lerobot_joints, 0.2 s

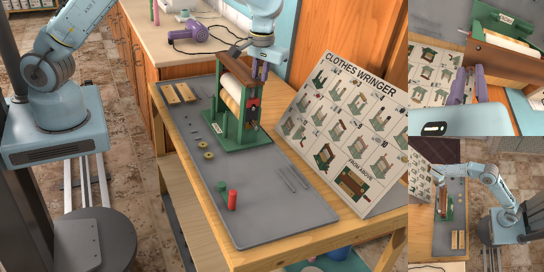R joints 31 39 16 79 -32 76 -64, 604 -215 244, 0 1 -100, -49 87 1, 18. Torso joints 522. Base. Camera 176 -967 644, 28 76 -58, 94 -34 1
{"j1.pos": 31.1, "j2.pos": 38.8, "j3.pos": 15.9, "j4.pos": 78.9, "j5.pos": -31.6, "j6.pos": 75.6, "j7.pos": -64.4, "grip.pos": 26, "t1.pos": 521.6, "forward.pos": 0.0, "left.pos": 0.0, "turn_left.pos": 0.0}

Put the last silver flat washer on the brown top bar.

{"j1.pos": 31.2, "j2.pos": 38.8, "j3.pos": 16.0, "j4.pos": 79.0, "j5.pos": -31.6, "j6.pos": 75.5, "j7.pos": -64.6, "grip.pos": 15, "t1.pos": 521.6, "forward.pos": 0.0, "left.pos": 0.2, "turn_left.pos": 0.0}
